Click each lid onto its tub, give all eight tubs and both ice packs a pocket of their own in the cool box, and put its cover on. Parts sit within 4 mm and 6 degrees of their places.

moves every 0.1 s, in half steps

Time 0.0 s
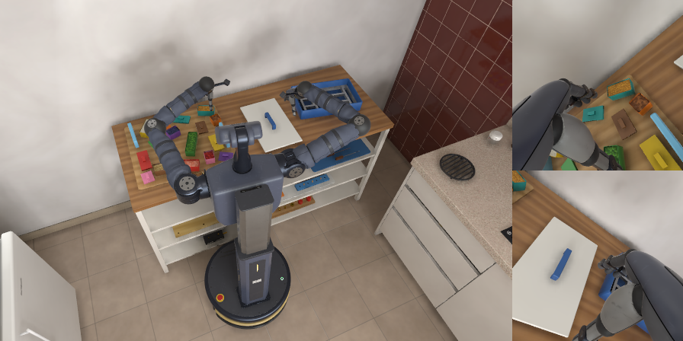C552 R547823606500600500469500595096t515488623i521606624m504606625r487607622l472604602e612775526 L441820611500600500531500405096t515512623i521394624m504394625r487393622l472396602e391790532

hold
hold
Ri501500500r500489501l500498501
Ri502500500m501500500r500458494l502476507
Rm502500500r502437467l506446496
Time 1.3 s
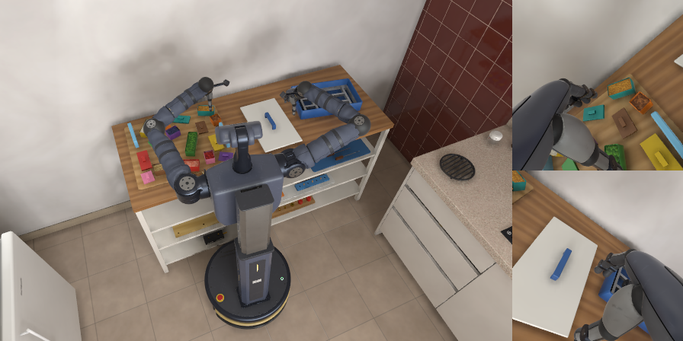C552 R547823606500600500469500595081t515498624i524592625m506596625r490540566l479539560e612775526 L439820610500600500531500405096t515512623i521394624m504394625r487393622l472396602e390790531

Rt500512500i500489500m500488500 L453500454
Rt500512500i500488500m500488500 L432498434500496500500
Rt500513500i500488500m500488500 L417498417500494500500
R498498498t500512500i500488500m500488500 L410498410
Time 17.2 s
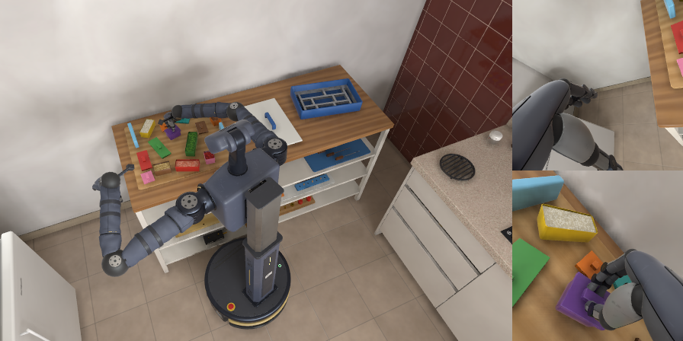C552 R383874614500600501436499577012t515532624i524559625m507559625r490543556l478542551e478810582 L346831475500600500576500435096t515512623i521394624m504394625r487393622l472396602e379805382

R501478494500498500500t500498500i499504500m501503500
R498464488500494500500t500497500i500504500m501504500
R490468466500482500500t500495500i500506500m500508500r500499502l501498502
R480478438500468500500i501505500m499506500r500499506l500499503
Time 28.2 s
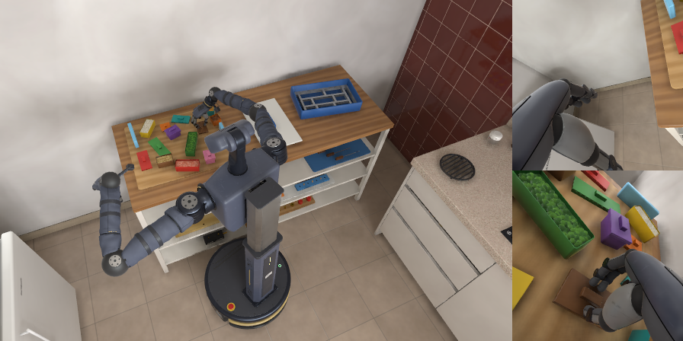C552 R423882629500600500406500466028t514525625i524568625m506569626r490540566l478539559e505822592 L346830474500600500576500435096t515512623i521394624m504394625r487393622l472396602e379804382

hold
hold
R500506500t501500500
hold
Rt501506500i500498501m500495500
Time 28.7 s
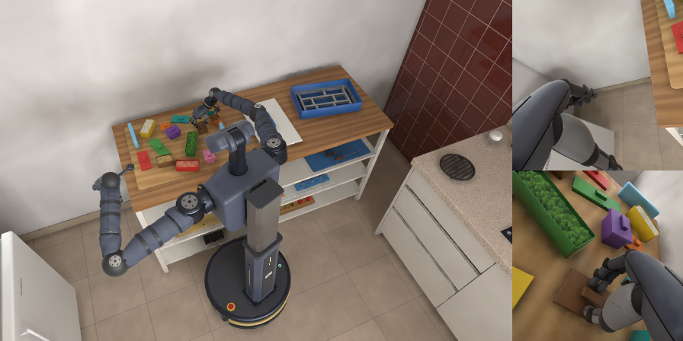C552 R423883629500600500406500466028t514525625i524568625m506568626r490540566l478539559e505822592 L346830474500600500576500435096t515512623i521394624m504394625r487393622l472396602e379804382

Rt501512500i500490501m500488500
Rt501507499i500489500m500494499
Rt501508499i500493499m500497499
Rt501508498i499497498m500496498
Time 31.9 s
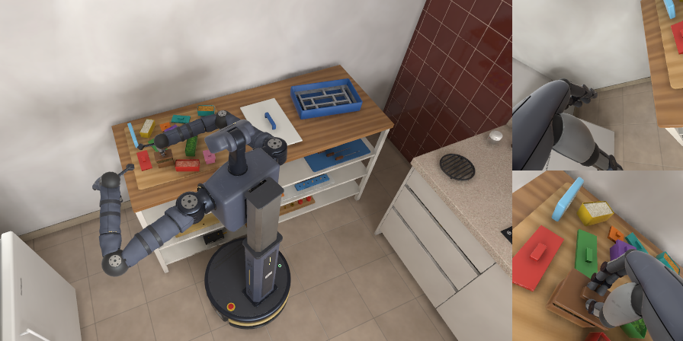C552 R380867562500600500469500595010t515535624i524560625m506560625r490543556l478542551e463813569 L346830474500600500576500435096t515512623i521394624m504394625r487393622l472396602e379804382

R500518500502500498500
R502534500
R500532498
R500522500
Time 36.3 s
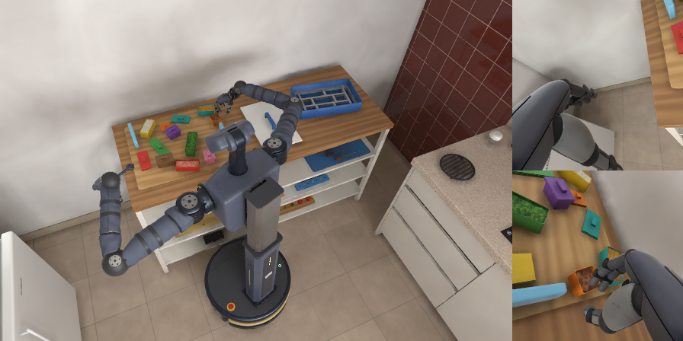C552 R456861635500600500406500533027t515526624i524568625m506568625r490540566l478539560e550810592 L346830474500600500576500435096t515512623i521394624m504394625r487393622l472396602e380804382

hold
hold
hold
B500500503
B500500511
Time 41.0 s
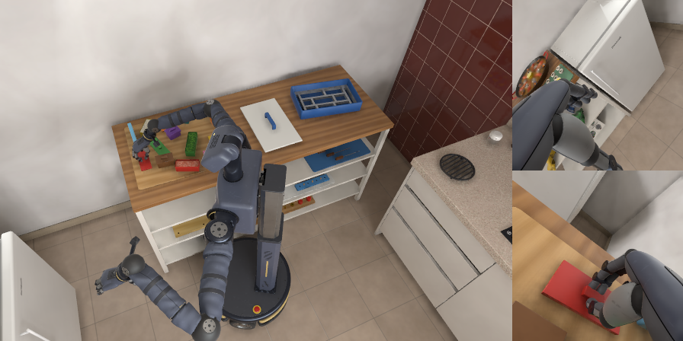C552 R351883566500600500408500461010t515536623i523561625m506561624r490540562l479540556e447818595 L377830373500600500600500503096t515512623i521394624m504394625r487393622l472396602e463804327

R500464500r500500497l500500498
R502430500500498500500i499487495r500500497l501501498e507470507
R511410498500494500500e512462510
R532426493500482500500t502524490r500501498l500501498
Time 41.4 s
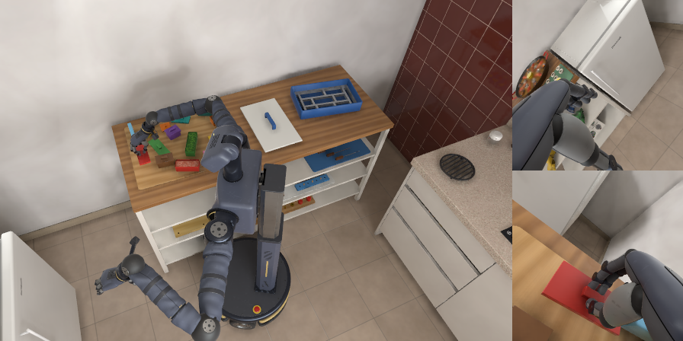C552 R351870566499600500409499459010t515536623i523561625m506561624r490540559l479540554e449813597 L376830373500600500600500503096t515512623i521394624m504394625r487393622l472396602e463804327

R559456490500468498500
R590482485500452498500
R613496481500438500500r499501498l500501498
R626502477498430500500
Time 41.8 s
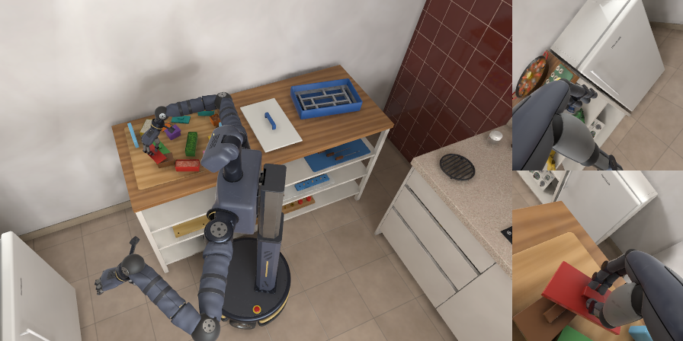C552 R373864562499600501432500427010t515536623i523561625m506561624r490541557l478541551e461811601 L376830373500600500600500503096t515512623i521394624m504394625r487393622l472396602e463804327

R630500475498426500500
R630500473500426498500r500502499
R628502475500428498500
R615504479498436498500
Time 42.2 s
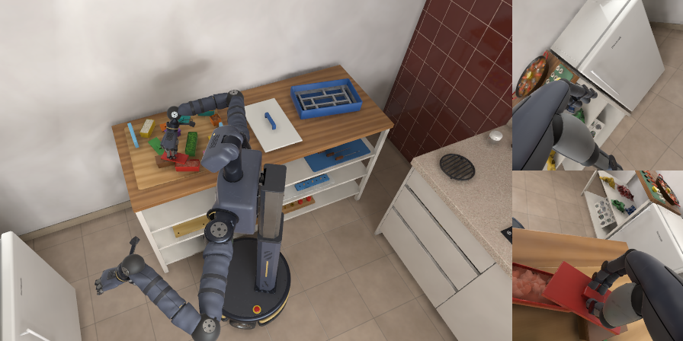C552 R397864557499600501473501404010t515536623i523561625m506561624r490543555l478542551e475809604 L377830373500600500600500503096t515512623i521394624m504394625r487393622l472396602e463804327

R594506482498446498500
R561510488498464498500
R532514493498482498500
R512512498
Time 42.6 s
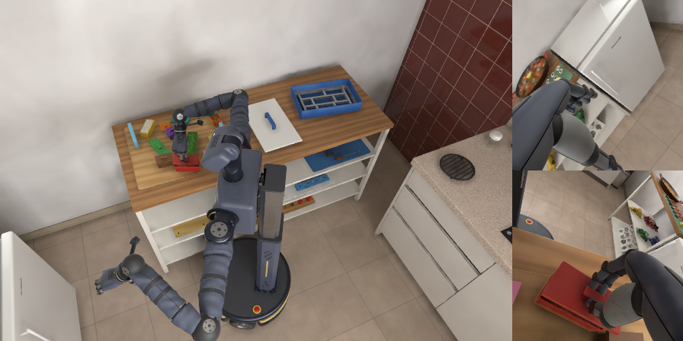C552 R412866554500600500502500400010t515536623i523561625m506561624r490543555l478542551e481808604 L377830373500600500600500503096t515512623i521394624m504394625r487393622l472396602e463804327

R504506499500498498500
R500500500
R500500500
R500502500
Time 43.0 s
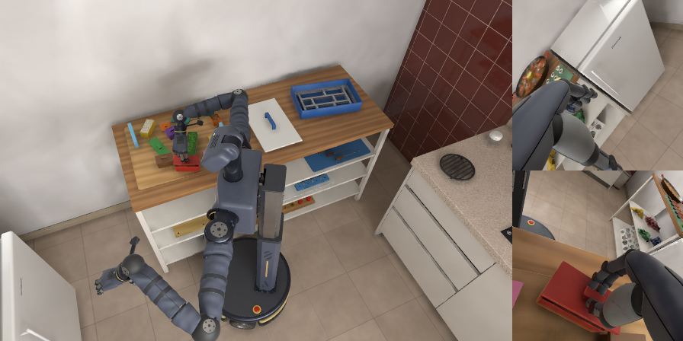C552 R412866554500600500502500400010t515536623i523561625m506561624r490543555l478542551e481808604 L377830373500600500600500503096t515512623i521394624m504394625r487393622l472396602e463804327

R500518502500502500500
R497532504498502498500
R500532502
R500524500
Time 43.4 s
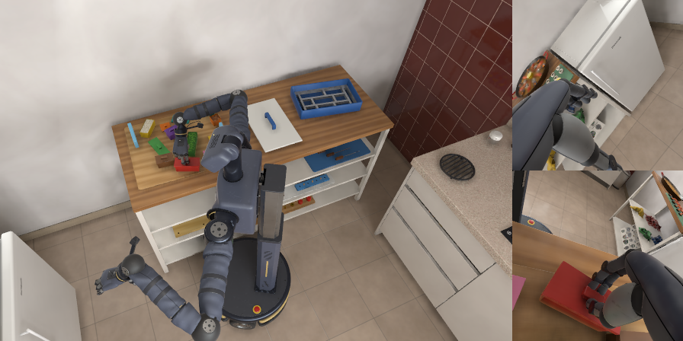C552 R412872555501600499501499400010t515536623i523561625m506561624r490543555l478542551e480809604 L377830373500600500600500503096t515512623i521394624m504394625r487393622l472396602e463804327

R500518500
R500518500
R500518498
R500524500
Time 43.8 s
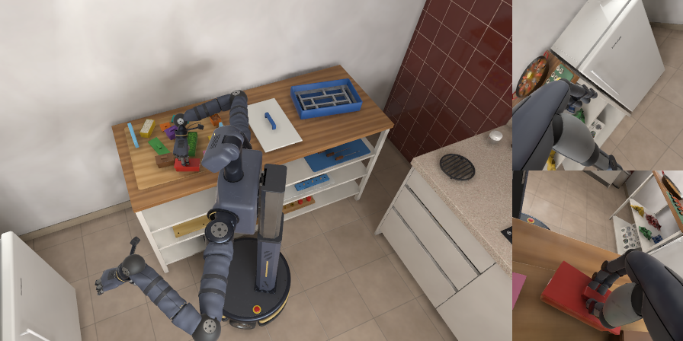C552 R412874555501600499501499400010t515536623i523561624m506561624r490543555l478542551e480810604 L377830373500600500600500503096t515512623i521394624m504394625r487393622l472396602e463804327

R500524500500500500500
hold
hold
R500512500t502519493i499491497m500492497
R500504500t501507498i499497499m500497499
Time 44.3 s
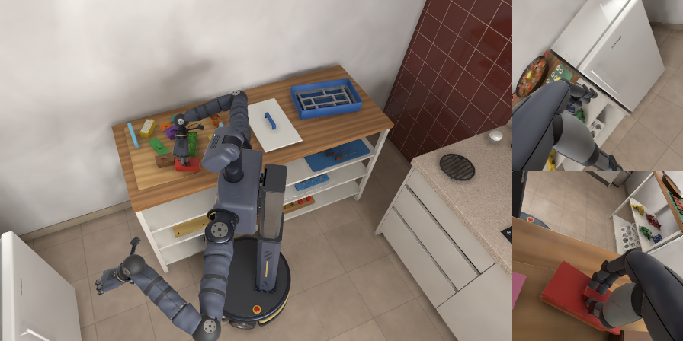C552 R412874555500600500501500400010t515536623i524561624m506561624r490543555l478542551e480810604 L377830373500600500600500503096t515512623i521394624m504394625r487393622l472396602e463804327

R500498500t500499500i500501500m500501500
R500492500t500498500i500502500m500502500
R500480502500502500500t500497500i500503500m500503500
R495470505500504500500t500496500i500504500m500504500
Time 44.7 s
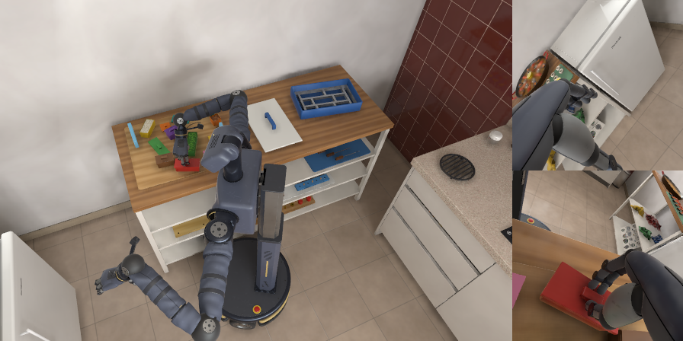C552 R411872555501600499500499400015t515533623i524563625m506564624r490543555l478542551e480809604 L377830373500600500600500503096t515512623i521394624m504394625r487393622l472396602e463804327

R479468517500512500500t500494500i500504500r500498504l500498504
R460472532500522500500t500494501r500499503l500499503
R435484548500536500500i500502501m500502501r500498506l501498505
R416494563500548500500l500499503e475498502
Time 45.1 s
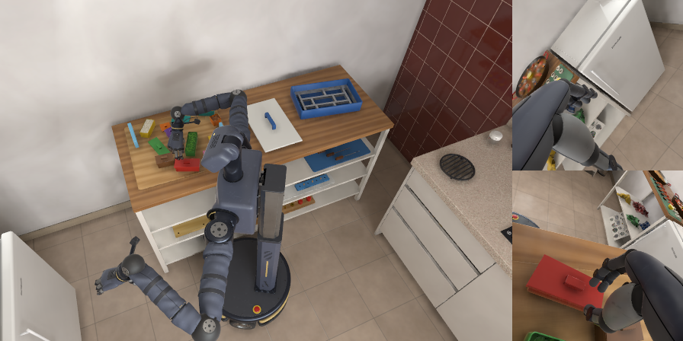C552 R403867561501600499484499401026t515526624i524568625m506567625r490541560l478540554e479809604 L377830373500600500600500503096t515512623i521394624m504394625r487393622l472396602e463804327

R407500571502552500500
R404500575502554502500r500500502l500500502
R404502575502556502500r500500502
R406500573502554502500r500500502l501500502
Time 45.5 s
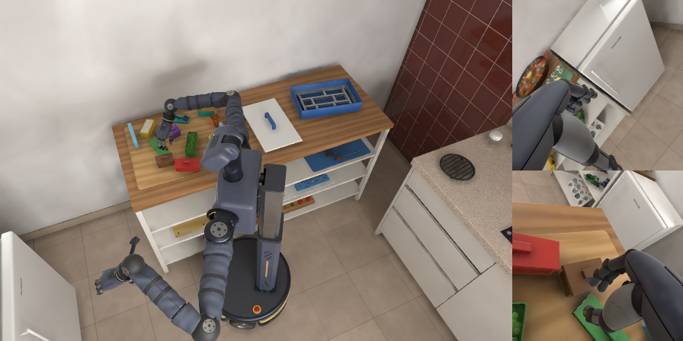C552 R383867577501600499446500416028t515525624i524568626m506568625r490541563l478539557e470810603 L377830373500600500600500503096t515512623i521394624m504394625r487393622l472396602e463804327

R418502563502546500500r500500502l501500502
R434508552502538500500r500500502
R458512533502526502500
R479514517502512502500
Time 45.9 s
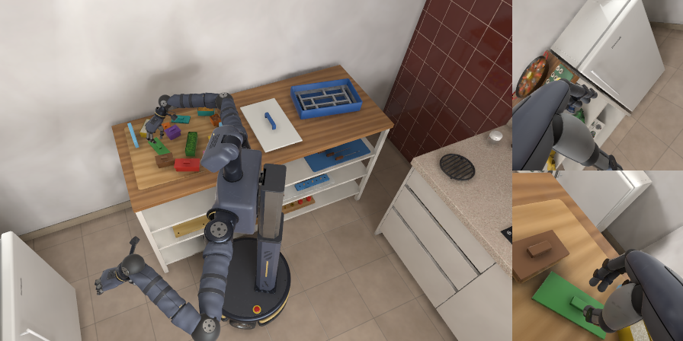C552 R368868588500600499425500434028t515525624i524568626m506568625r490541566l479539559e462812601 L376830373500600500600500503096t515512623i521394624m504394625r487393622l472396602e463804327

R493510505502504502500
R500506500
hold
hold
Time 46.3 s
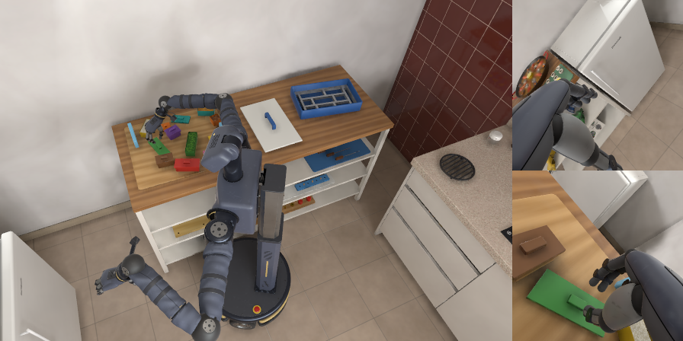C552 R367869589500600500424500436028t515525624i524568626m506568625r490541566l479539559e462813601 L377830373500600500600500503096t515512623i521394624m504394625r487393622l472396602e463804327

R500522500
R500542500
R500554500
R500554500e492512497
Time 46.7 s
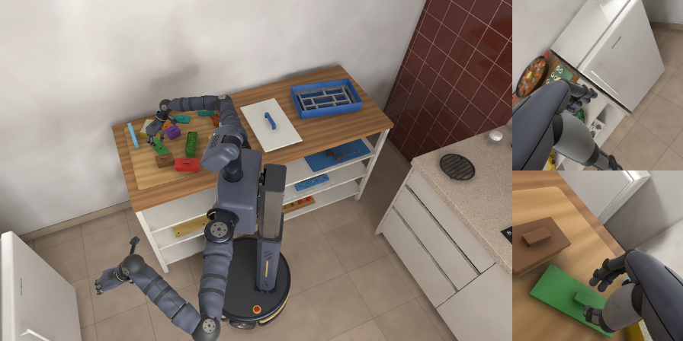C552 R367877589500600500424500436028t515525624i524568626m506568625r490541566l479539559e461815601 L377830373500600500600500503096t515512623i521394624m504394625r487393622l472396602e463804327

R500540500e488506498
R498522500500500500500
R500510500
hold
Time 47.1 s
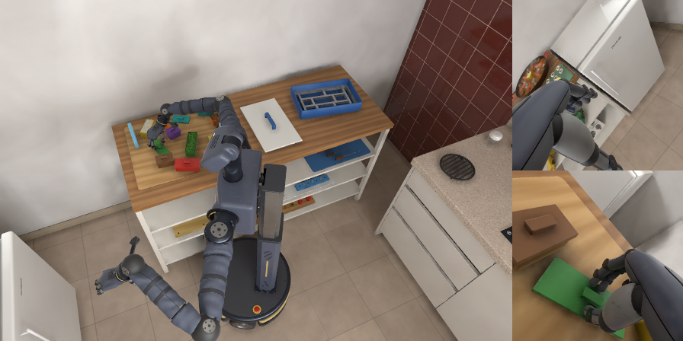C552 R367883589500600500424500436028t515525624i524568626m506568625r490541566l479539559e460816600 L377830373500600500600500503096t515512623i521394624m504394625r487393622l472396602e463805327

hold
hold
Rt500508500i500491500m500491500
Rt501505499i500497499m500497499
Rt502517495i499490497m500492497r500500498l500500498
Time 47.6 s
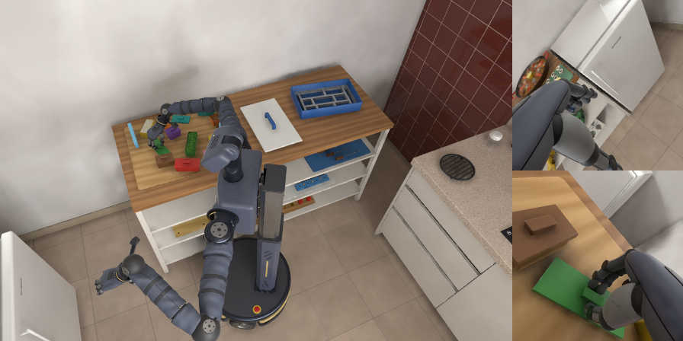C552 R367883589500600500424500436018t515530624i524564626m506563625r490541566l479539559e460816600 L377830373500600500600500503096t515512623i521394624m504394625r487393622l472396602e463805327

Rt503526490i498486495m500488494r500500497
R500494500t503526490i498486496m499487495r500500497l501500497
R500478500r500500497
R500450500r500500497l501501498
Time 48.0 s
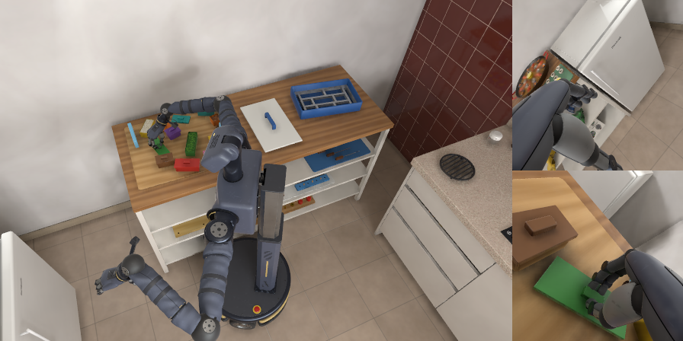C552 R367881589500600500424500435010t516535623i523561625m505561624r490540562l479539556e460816601 L377830373500600500600500503096t515512623i521394624m504394625r487393622l472396602e463805327

R502418500500502500500i498487495m500489495r500500497l500500498
R518414501500508500500t502523490r500500497l500500498
R542438503500518500500
R572468506500530500500r500501497l500501498
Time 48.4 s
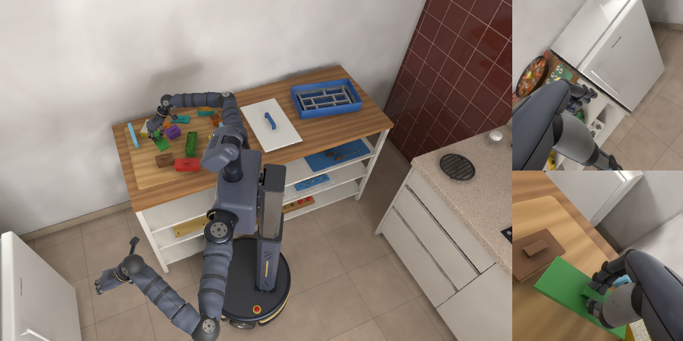C552 R371866589500600500419500441010t516536623i523561625m506561624r490540559l479540554e468811603 L376830373500600500600500503096t515512623i521394624m504394625r487393622l472396602e463805327

R600488511500544500500
R620498512498552500500
R626500509498556500500r499501499l500501499
R619500506498554498500
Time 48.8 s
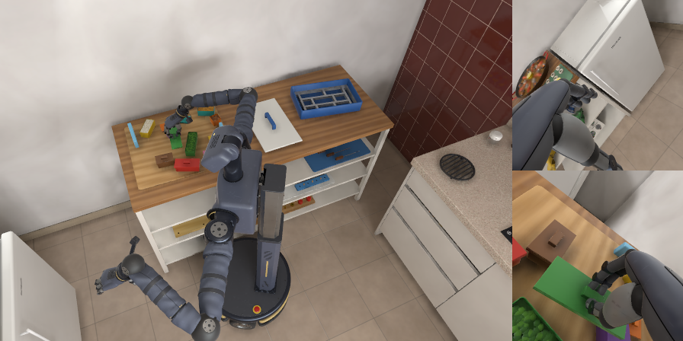C552 R392864592499600500405499469010t516536623i523561625m506561624r490541557l479541552e497803603 L377830374500600500600500503096t515512623i521394624m504394625r487393622l472396602e463805327

R601502505498546498500e604470471
R572508504500534500500r500501499l500501499
R540512503500520500500
R518514503
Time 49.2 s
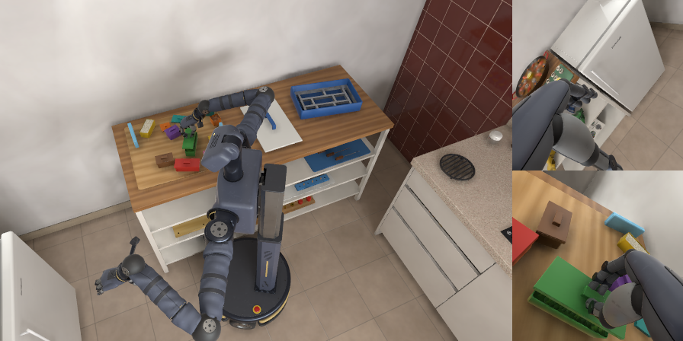C552 R412865593499600500400499500010t516536623i523561625m506561624r490543556l478542551e514798597 L377830373500600500600500503096t515512623i521394624m504394625r487393622l472396602e464804327

hold
R500502500
hold
hold
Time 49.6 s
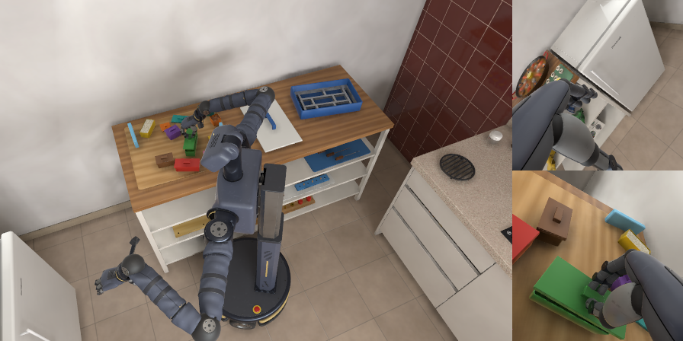C552 R413866593500600500400500501010t516536623i523561625m506561624r490543556l478542551e514798597 L377830373500600500600500503096t515512623i521394624m504394625r487393622l472396602e464804327

R502518500497498504500
R502536502495496505500
R502534502
R500522500
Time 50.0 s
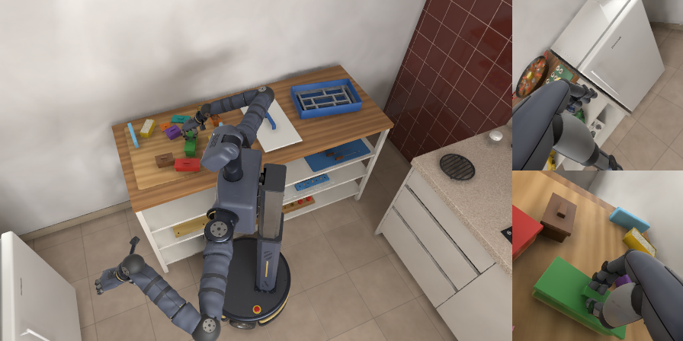C552 R413872593498600498400498499010t516536623i523561625m506561624r490543556l478542551e513798598 L377830373500600500600500503096t515512623i521394624m504394625r487393622l472396602e464804327

R500518500
R500520500
R500522500
R502528500
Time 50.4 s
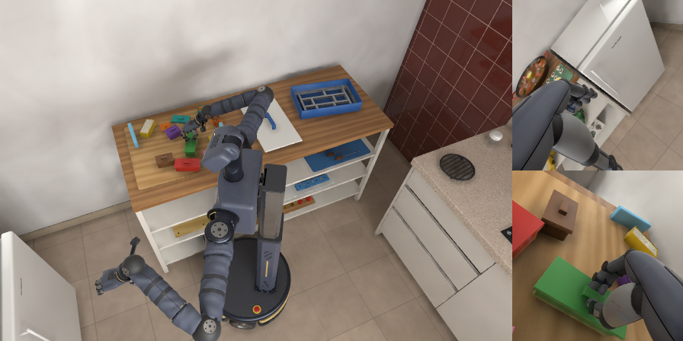C552 R413874593497600498400497499010t516536623i523561625m506561624r490543556l478542551e512798598 L377830373499600500600501503096t515512623i521394624m504394625r487393622l472396602e463804327

R502530500
hold
R500528500
hold
R500526500t502518494i499491497m500492497
R500516500t501506498i500497499m500497499
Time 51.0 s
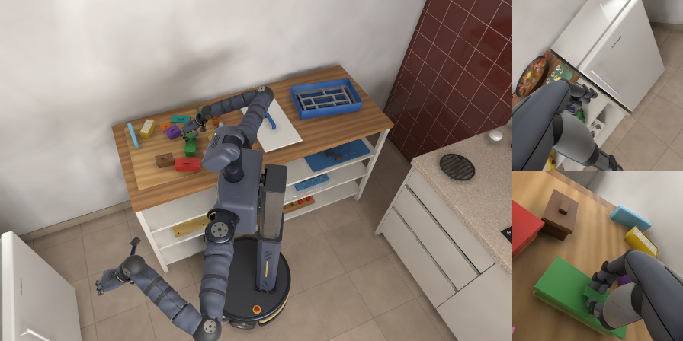C552 R413874593497600498400497499010t515535623i523561625m506561624r490543556l478542551e512798598 L377830373500600500600500503096t515512623i521394624m504394625r487393622l472396602e464804327

R500504500t500499500i500501500m500501500
R500498500t500498500i500502500m500502500
R502492500t500497500i500503500m500503500
R502480502t500497500i500504500m500504500
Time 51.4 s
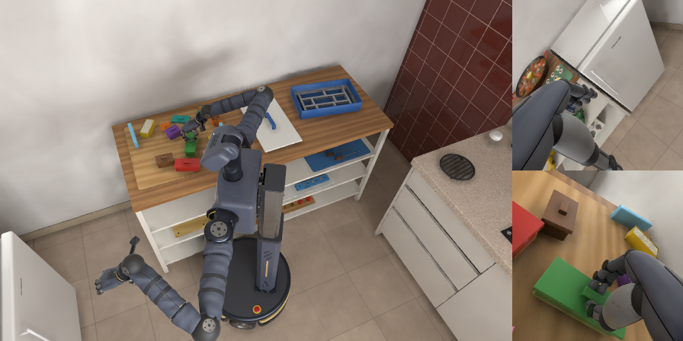C552 R413873593498600498400498499016t515532623i523564625m506564624r490543556l478542551e512798598 L377830373500600500600500503096t515512623i521394624m504394625r487393622l472396602e464804327

R499468506500506502500
R490468521500520500500t500496500i500502500m500503500r500500503l501498502e504506499
R481472539500536498500t500496501i500502500r500499504l500499502
R473484562498556498500t500496502m500502501r500498507l500499504
